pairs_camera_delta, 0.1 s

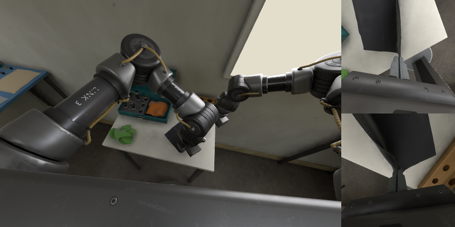R 220 61 709, -12 53 84, -49 -77 41, 2. L 71 165 602, -3 49 87, 49 77 -42, 2. Base. Head 5 55. Camera 692, 0 -57 -82

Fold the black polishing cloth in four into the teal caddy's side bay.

R: position x=-1 y=-2 z=+1 rotation rx=-0.5 ry=+0.7 rz=+0.1 grip=-2 | L: position x=-2 y=-3 z=+3 rotation rx=-0.5 ry=+0.7 rz=+0.1 grip=-1 | base forward=+0 left=+0 turn_left=+0.0 | head pan=+0.1 tilt=+0.0
